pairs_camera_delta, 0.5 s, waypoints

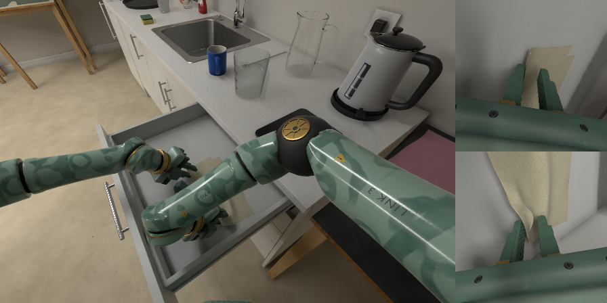R -21 188 550, 48 25 84, 68 -72 -17, 20. L -126 68 652, 48 27 83, 68 -72 -16, 20. Base. Head 0 50. Camera 1334, 0 -64 -77

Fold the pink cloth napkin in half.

R: position x=-14 y=-16 z=-33 rotation rx=-3.6 ry=-4.1 rz=+2.7 grip=+11 | L: position x=-15 y=-16 z=-35 rotation rx=-3.2 ry=-3.8 rz=+3.1 grip=+10 | head pan=+0.1 tilt=+0.0
